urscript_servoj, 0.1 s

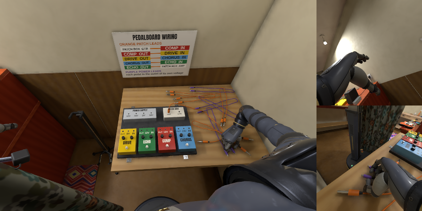R joints 5 53 -18 48 87 -99 -115, 230 -516 6, -44 -1 -90, -4 100 1, 10, tips 18 29 106, 18 65 107, 6 43 75, -10 40 66, -22 39 60. L joints -5 41 1 139 -11 -40 49, 520 285 436, 87 0 -50, -50 0 -87, 96, tips 15 12 123, 21 -106 124, 4 -106 125, -13 -107 122, -28 -104 102. Torso joints 862. Base. Head -23 51. Camera 119 -30 749, 58 -25 -77, -40 -92 0
servoj([0.0934, 0.9172, -0.3067, 0.8454, 1.5192, -1.7237, -2.0060]) # right
rq_move(228) # right
set_thumb([0.018, 0.029, 0.106]) # right
set_index([0.018, 0.065, 0.107]) # right
set_middle([0.006, 0.043, 0.075]) # right
set_ring([-0.010, 0.040, 0.066]) # right
set_little([-0.022, 0.039, 0.060]) # right
servoj([-0.0911, 0.7224, 0.0202, 2.4271, -0.1866, -0.7017, 0.8596]) # left
rq_move(0) # left
set_thumb([0.015, 0.012, 0.123]) # left
set_index([0.021, -0.106, 0.124]) # left
set_middle([0.004, -0.106, 0.125]) # left
set_ring([-0.013, -0.107, 0.122]) # left
set_little([-0.028, -0.104, 0.102]) # left
set_torso([0.862])
set_base([0.000, 0.000, 0.0000])
set_head([-0.4062, 0.8847])

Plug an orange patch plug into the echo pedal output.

servoj([0.0990, 0.9022, -0.3135, 0.8152, 1.5066, -1.7094, -2.0288]) # right
set_index([0.017, 0.065, 0.107]) # right
set_little([-0.021, 0.039, 0.060]) # right
servoj([-0.0922, 0.7225, 0.0210, 2.4280, -0.1870, -0.7016, 0.8598]) # left
set_base([0.000, 0.000, -0.0001])
